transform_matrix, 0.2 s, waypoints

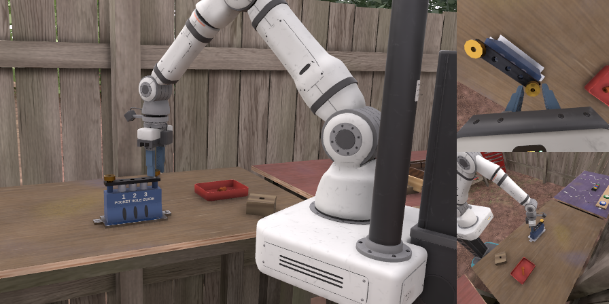R 612 56 136, 0 0 -100, 30 -95 0, 37. Base. Camera -349 886 469, 63 -75 -21, -76 -65 3
matrix: 0.952 0.305 -0.004 0.612 0.305 -0.952 0.004 0.056 -0.003 -0.005 -1.000 0.136; gripper: 0.037
base: 0.000 0.000 0.000

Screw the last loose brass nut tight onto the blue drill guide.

matrix: 0.757 0.653 -0.005 0.615 0.653 -0.757 0.002 0.056 -0.003 -0.005 -1.000 0.136
